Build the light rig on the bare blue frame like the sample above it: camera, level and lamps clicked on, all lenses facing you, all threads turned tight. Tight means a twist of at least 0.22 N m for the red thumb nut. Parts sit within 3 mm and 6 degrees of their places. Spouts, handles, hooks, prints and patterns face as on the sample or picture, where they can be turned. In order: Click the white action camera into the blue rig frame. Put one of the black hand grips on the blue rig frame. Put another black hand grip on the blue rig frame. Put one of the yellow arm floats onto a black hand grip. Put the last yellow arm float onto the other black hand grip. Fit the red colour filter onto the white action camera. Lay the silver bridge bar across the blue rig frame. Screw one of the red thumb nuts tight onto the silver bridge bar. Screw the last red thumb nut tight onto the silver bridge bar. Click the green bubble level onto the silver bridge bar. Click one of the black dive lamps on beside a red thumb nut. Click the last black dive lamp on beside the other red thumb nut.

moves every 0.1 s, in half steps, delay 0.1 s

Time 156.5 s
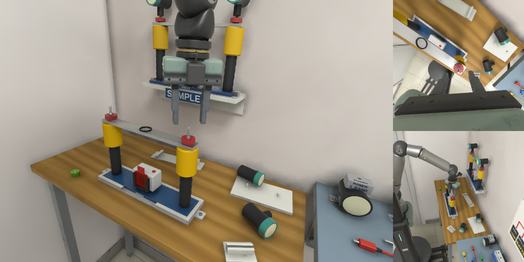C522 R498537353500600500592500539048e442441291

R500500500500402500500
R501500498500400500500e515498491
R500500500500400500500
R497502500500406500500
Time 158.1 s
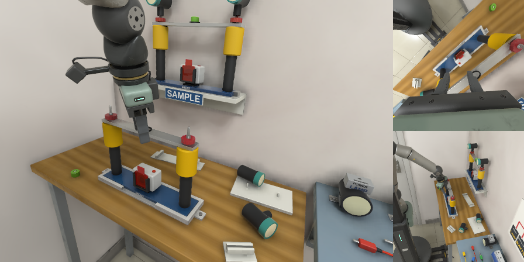C522 R469548355506596527450479584042e436436274

R449528513513468490500
R449528513513468490500
R446530516513470490500
R445532518513470490500
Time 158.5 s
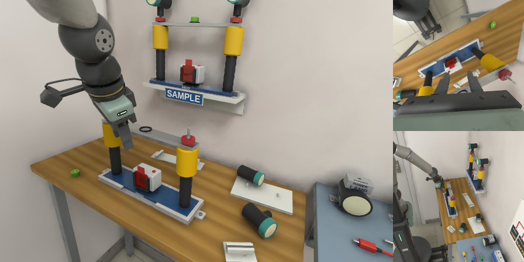C522 R457555359505592538430477567042e435436275

R445534521511470489500
R446536523513470487500
R445536525513468487500
R446536523513470487500
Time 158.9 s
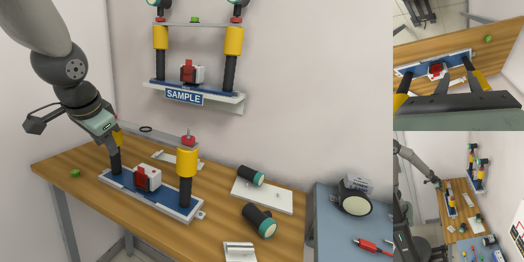C522 R445563364504588547414479546042e436438283

R443538524514470488500
R442538525514468488500
R443536524513470487500
R440536524513470487500
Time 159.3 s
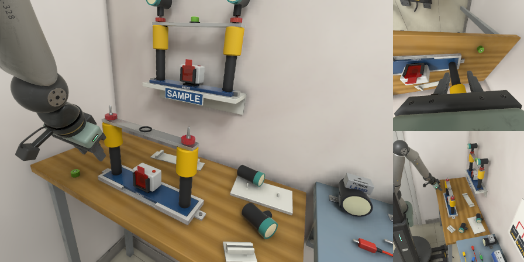C522 R432571369500582557404485523042e440442295

R443538524514470488500
R446538523514470488500
R443538524513468487500
R444536522513470487500
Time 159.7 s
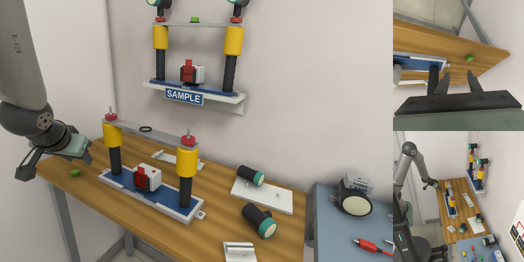C522 R419580375494577564400494498042e439450310

R455530518510476490500
R466522514508482493500
R482512506
R494504501501498498500
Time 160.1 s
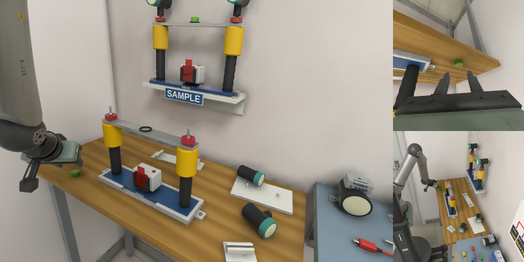C522 R412585378489573567401500484042e436455318

hold
hold
hold
R499512507
R498524516
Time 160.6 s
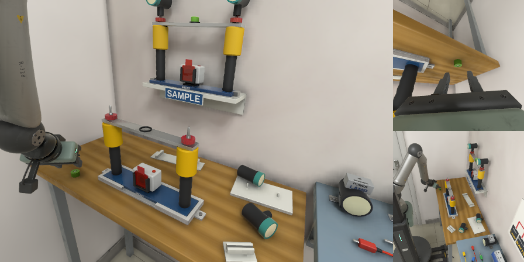C522 R412585378489573568401500484042e436456320

R497530520
R498530519
R498528519
R498524516
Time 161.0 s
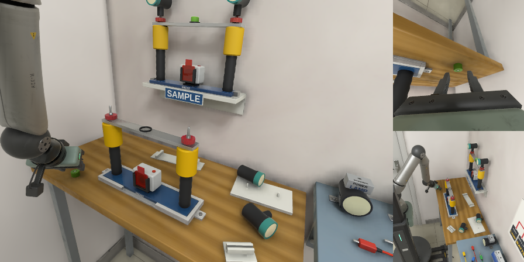C522 R411592382489573567401500484042e436462326

R497514508
R499504502e509506505
Re510502500
R501500498500500500460
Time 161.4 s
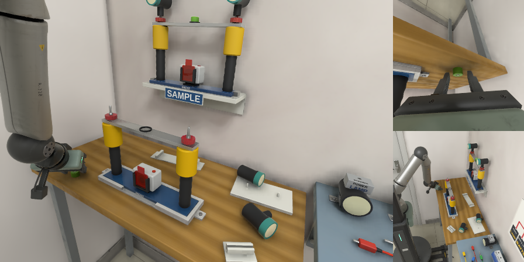C522 R411594384489573568401500484042e437464328

R500500500500500500460
R500500500500500500472
hold
hold
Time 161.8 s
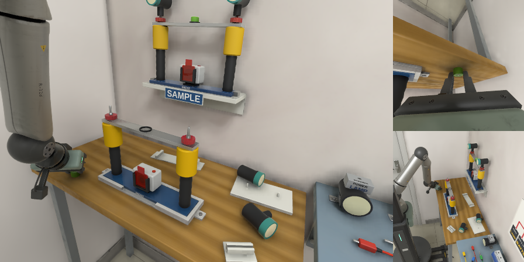C522 R411594384489573568401500484022e437464328

hold
R500480500
R501458498
R507442495500502497500
R512432491500506497500
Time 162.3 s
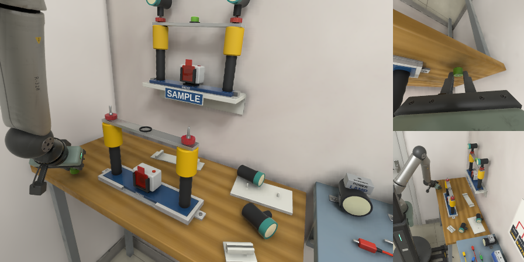C522 R411588383490573567401500484022e436457321

R520418480501510496500
R529408472501512493500
R532404469501514493500
R533404468501514493500
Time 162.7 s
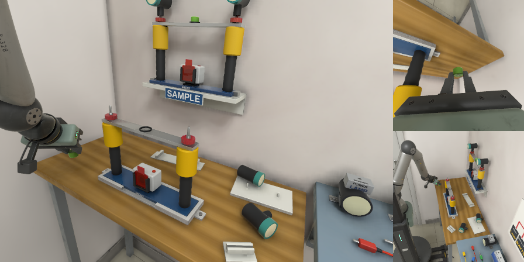C522 R416569379498573568400505492022e430443298

R539404467501514493500
R545410469499514494500
R550426476498510499500
R556440483500508500500
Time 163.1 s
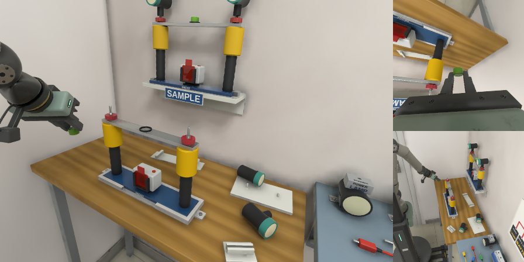C522 R425548371508573568400508502022e430436272

R570452486500508500500
R587462490499508502500
R598472496500506503500
R598488501499504504500
